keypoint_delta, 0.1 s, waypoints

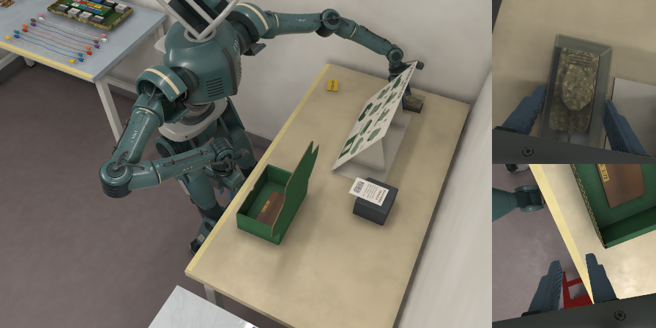R -108 1214 896, 0 100 0, 79 0 -61, 30. L 615 1331 1451, 37 89 -27, -48 -7 -87, 68. Base. Camera 1361, -3 77 64, 100 4 0

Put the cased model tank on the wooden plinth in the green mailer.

R501500501495499502502500496 L487463519506501508497500496 B500500500
